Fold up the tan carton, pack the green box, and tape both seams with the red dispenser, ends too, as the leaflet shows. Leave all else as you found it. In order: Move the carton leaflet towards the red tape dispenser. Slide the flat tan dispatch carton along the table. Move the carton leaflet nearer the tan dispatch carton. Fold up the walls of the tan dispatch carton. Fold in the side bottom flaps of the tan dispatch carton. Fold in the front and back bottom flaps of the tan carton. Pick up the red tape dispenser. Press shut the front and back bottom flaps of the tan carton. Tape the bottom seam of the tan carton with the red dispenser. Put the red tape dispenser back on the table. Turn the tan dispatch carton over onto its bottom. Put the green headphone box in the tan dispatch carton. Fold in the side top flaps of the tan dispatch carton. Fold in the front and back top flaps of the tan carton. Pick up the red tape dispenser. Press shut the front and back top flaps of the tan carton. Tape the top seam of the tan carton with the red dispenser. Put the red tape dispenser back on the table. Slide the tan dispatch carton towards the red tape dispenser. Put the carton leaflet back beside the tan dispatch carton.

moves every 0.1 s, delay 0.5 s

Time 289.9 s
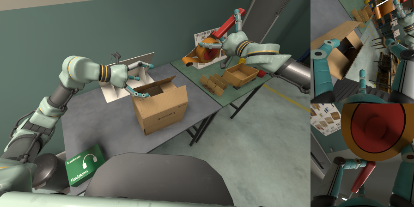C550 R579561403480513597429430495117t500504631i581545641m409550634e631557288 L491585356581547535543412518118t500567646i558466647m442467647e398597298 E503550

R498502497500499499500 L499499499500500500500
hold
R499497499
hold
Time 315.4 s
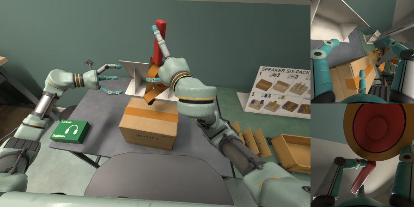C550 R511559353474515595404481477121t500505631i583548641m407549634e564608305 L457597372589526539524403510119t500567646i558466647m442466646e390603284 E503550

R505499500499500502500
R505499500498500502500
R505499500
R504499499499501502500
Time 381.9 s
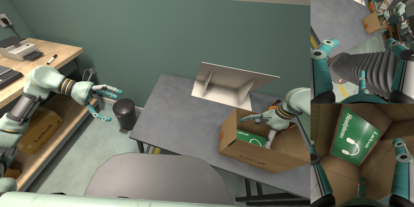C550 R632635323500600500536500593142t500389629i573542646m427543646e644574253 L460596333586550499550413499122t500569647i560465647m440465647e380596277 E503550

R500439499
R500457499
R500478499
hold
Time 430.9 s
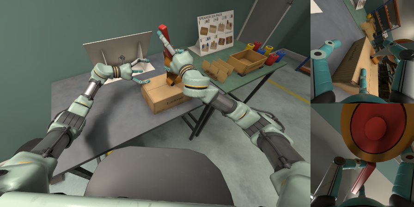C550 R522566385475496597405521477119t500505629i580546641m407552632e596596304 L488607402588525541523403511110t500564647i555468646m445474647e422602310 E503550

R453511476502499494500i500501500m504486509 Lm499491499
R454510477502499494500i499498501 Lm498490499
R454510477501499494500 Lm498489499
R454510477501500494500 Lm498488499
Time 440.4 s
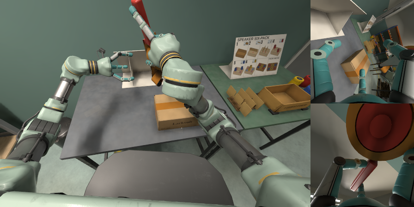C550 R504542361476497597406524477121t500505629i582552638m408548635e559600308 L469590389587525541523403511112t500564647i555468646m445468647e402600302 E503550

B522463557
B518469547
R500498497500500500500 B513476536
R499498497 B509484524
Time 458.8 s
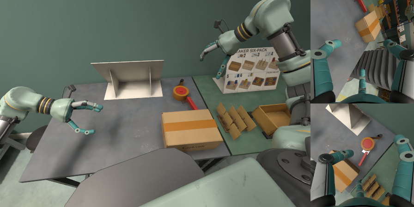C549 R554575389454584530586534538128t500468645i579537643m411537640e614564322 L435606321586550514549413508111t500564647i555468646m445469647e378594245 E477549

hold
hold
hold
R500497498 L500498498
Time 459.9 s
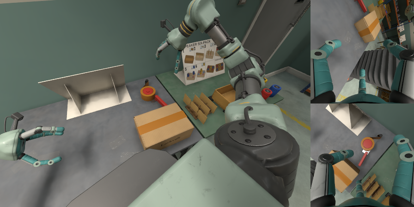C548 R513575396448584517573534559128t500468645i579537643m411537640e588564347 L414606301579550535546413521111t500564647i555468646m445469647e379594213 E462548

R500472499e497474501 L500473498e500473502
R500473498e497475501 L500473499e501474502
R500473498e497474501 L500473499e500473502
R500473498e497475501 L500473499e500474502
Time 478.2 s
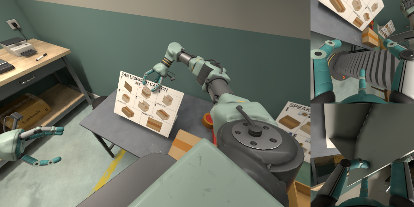C548 R496620395443572460466435432047t500512630i535521646m470528646e561573355 L414606301579550535546413520111t500564647i555468646m445469647e379594212 E462548

R500514498e482511499
R500507497e486507499
R501502497e490503500
Ri499497501m495489501
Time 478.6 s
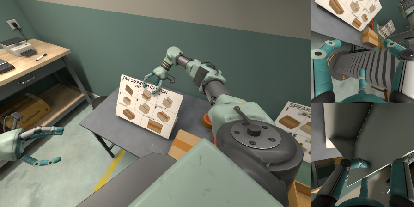C548 R496628396444572459465435433046t500511630i535521646m470528646e558575355 L414606301579550535546413520111t500564647i555468646m445469647e379594212 E462548

Ri499496501
Ri499494501m496488501
Rt500496505i498490500m498487500
Rt500478516i497487499m499486499
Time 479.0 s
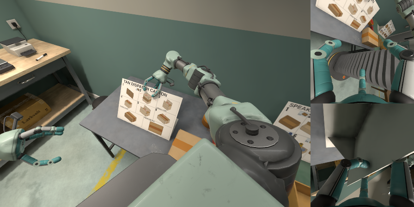C548 R496633396445573458464435434046t500511630i534521646m470528646e553579354 L415606300579550535546413520111t500564647i555468646m445469647e379594212 E462548

Rt500484511i496484498m501486498
Rt500483509m500486497
Rt500489502i498496498m498489497
Rt500487503i500506499m496494499
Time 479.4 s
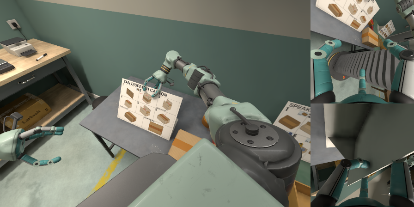C548 R496633396445573459464435433048t500512630i535523647m469528647e553579355 L414605301579550535546413520111t500564647i555468646m445469647e379594212 E462548

Rt500484504i503515499m494502501
Rt500481504i503513501m496509503
Rt500480503i502505501m499514502
Rt500481502i501499501m501514502
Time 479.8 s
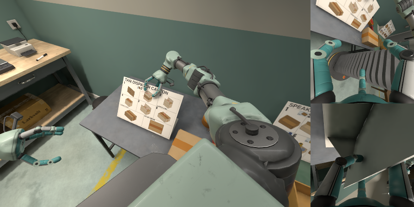C548 R496633396445572458464434433035t500493644i532510646m468514645e553579355 L414605301579550535545413520111t500564647i555468646m445469647e379594213 E462548

Rt500481501m503510501
R500498497t500485499m502498500
Rt500486497m501492499
hold
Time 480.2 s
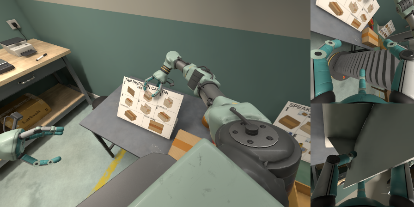C548 R496633396445572458464434434056t500473648i534522646m463518647e553579355 L414605301579550535546413520111t500564647i555468646m445469647e379594212 E462548

R500497497m500495499
R498493494t500499500
R497486492
R500474498t500501500
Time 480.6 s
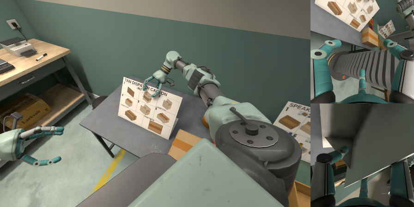C548 R496633396445572458464434434072t500451649i534520646m466527648e553579354 L414605301579550535546413520111t500564647i555468646m445469647e379594212 E462548

R505463507
R509455515
R511455516501500499500
R513462507502502498500
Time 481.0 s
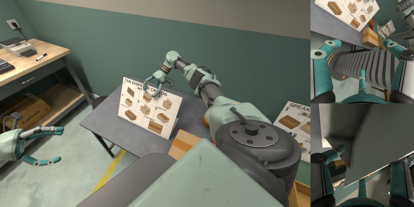C548 R495632395445572458464434434074t500445647i534520646m466520646e554579354 L414605301579550535546413520111t500564647i555468646m445469647e379594212 E462548

R515470495503504497500
R519476485504506497500
R522479477505508496500e555502486
R524481470506509495500e558500482
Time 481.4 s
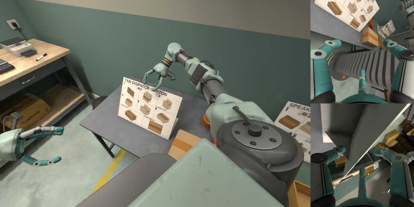C548 R497620399445572459464434434073t500446647i534520646m466520646e555574356 L414605301579550535546413520111t500564647i555468646m445469647e379594212 E462548

R525482465507511494500e560495478
R527480460508512493500e563484473
R531478455509514493500
R533476451510514492500
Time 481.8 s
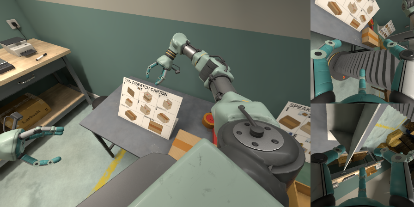C548 R503610398445576464458439433073t500446647i534520646m466520646e563569355 L415605300579550535545413520111t500564647i555468646m445469647e379594212 E462548

R535476449510514492500
R535477449510514491500
R532479453509514492500
R521485468506509495500
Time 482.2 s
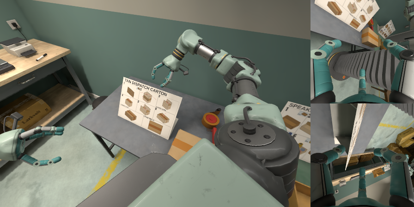C548 R511605387448583479445448435073t500446647i534520646m466520646e585568348 L414606301579550535546413520111t500564647i555468646m445469647e379594212 E462548

R510492484503504498500
hold
hold
hold
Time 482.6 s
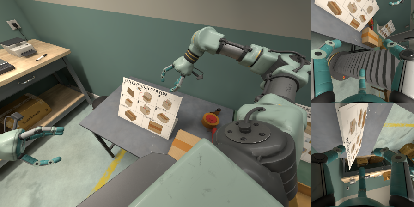C548 R524597371455589499429463440073t500446647i534520646m466520646e607554334 L414606301579550535546413520111t500564647i555468646m445469647e378594213 E462548

hold
hold
R501497497
hold
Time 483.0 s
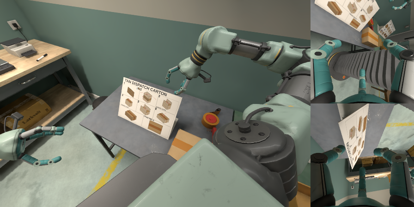C548 R528595366457590506424468443073t500446647i534520646m466520646e614547327 L414606301579550535545413520111t500564647i555468646m445469647e378594213 E462548

hold
hold
Rt500488499i513507500m487507500
Rt500496502i515508501m485509501
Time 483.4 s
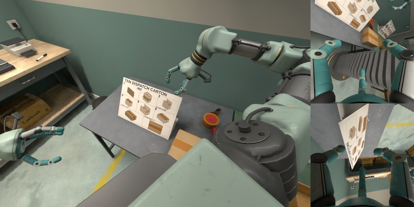C548 R528595366457590505425468443073t500446647i534520646m466520646e614547327 L414606301579550535546413520111t500564647i555468646m445469647e378594213 E462548

Rt500497502i514507501
Rt500499502i509505500m491505500
Rt500496501i507504501m493504501
Rt500494501i506504501m494503501
Rt500494501i505503501m495503501
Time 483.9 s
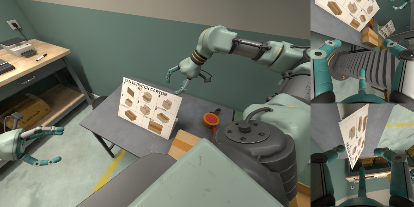C548 R528595366457590505425468443077t500444647i536521646m464521646e614547327 L414606301579550535546413520111t500564647i555468646m445469647e379594213 E462548

Rt500494500i505503500m494503500
Rt500492499i505503500m494503500
Rt500492499i505503500m494503500
Rt500493499i505503500m495503500
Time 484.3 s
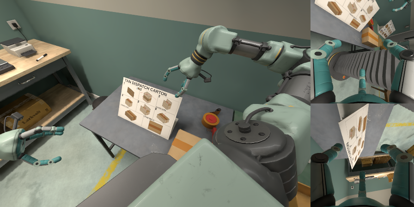C548 R528594366457590505425468443104t500438649i551529647m449530647e614547327 L414606301579550535546413520111t500564647i555468646m445469647e378594213 E462548

Rt500494499i505503500m495503500
Rt500494498i505503499m495503499
Rt500494498i505503499m495503499
Ri505503499m495503499
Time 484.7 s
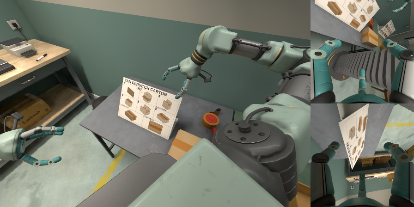C548 R528594366457590505425468443120t500430649i557533648m442534648e614547327 L414606301579550535546413520111t500564647i555468646m445469647e378594213 E462548

Rt500499500m495503499
R500499499i504502499
hold
hold
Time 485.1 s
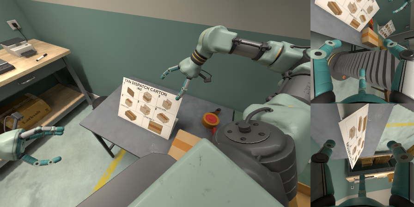C548 R528594366457590505425468443135t500421648i564537648m435537648e614547327 L414606301579550535546413520111t500564647i555468646m445469647e378594213 E462548

hold
hold
hold
hold
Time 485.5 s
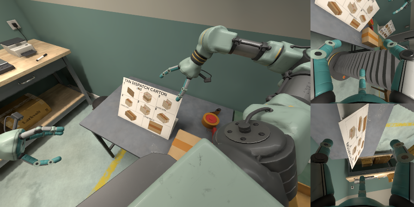C548 R528594366457590505425468443142t500418647i569540647m429541647e614547327 L414606301579550535546413520111t500564647i555468646m445469647e378594213 E462548

hold
hold
hold
hold
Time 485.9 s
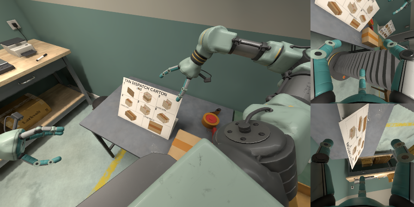C548 R528595366457590505425468443142t500418647i570541646m429541647e614547327 L414606301579550535546413520111t500564647i555468646m445469647e378594213 E462548

done
